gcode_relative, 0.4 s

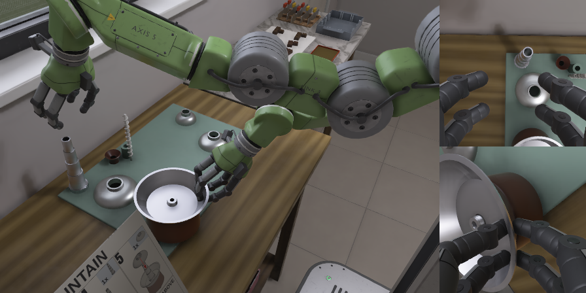R 452 333 104, 40 44 -80, -54 -60 -59, 0, tips 18 -9 146, 18 7 146, -18 6 146, -18 -9 147. L 709 467 304, 37 2 -93, 5 -100 0, 48, tips 18 32 147, 18 -32 147, -18 -32 147, -18 32 147. Base. Camera 106 842 765, 40 -65 -64, -83 -55 5

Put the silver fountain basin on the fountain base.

T1 G91 G1 X0.1 Y1.0 Z-0.3 A0.0 B0.0 C0.0 S11.4
T1 M100 (thumb) -0.1 -11.8 2.7
T1 M100 (index) 0.0 15.5 3.0
T1 M100 (middle) 0.0 15.4 3.0
T1 M100 (ring) 0.0 -15.1 3.7
T2 G91 G1 X0.0 Y-0.2 Z-0.3 A0.0 B0.0 C0.0 S48.3
